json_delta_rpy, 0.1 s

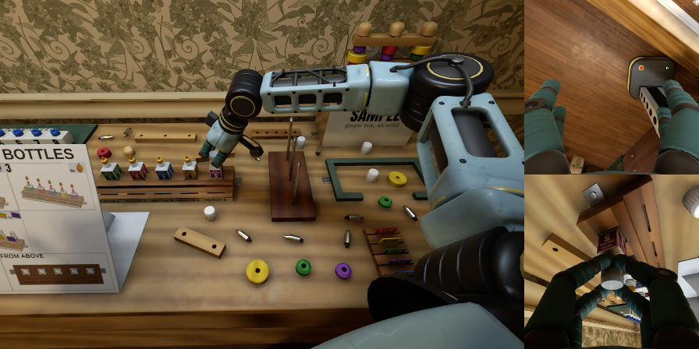R 566 -162 99, 38 26 -89, -56 83 0, 2, tips 19 -7 131, 19 10 131, -19 8 131, -19 -7 130. L 328 403 242, 0 0 -100, 0 -100 0, 112, tips 19 66 131, 19 -66 131, -19 -66 131, -19 66 131. Base. Head -30 48. Camera 120 -40 519, 58 -34 -74, -51 -86 0

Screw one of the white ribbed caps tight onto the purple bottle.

{"right": {"rotation": {"roll": 0.0, "pitch": -0.4, "yaw": -9.6}, "grip": 0.00, "middle": {"middle_x": 0.0, "middle_y": 1.1, "middle_z": 0.7}}}
